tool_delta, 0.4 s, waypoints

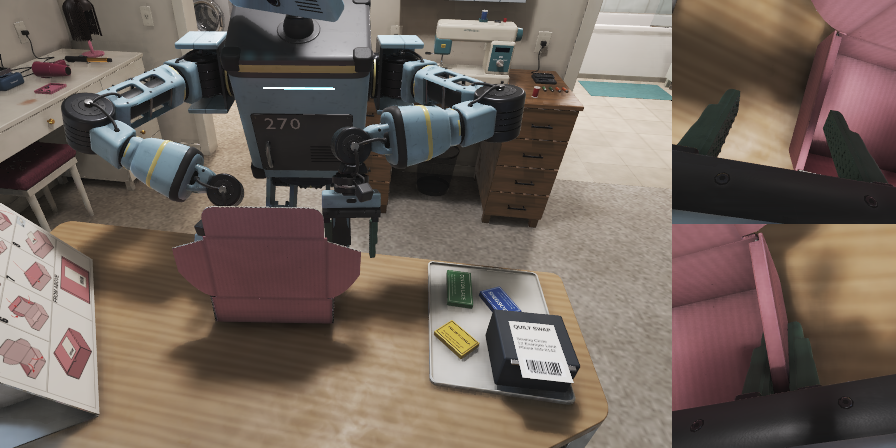R -229 644 633, -2 80 -60, -100 -1 2, 9. L 33 554 661, 2 92 -39, -100 1 -3, 74. Base. Camera 669, 0 59 80, 100 -1 0

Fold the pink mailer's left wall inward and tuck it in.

R491491499499503500491 L500416485504489491517 B500500500
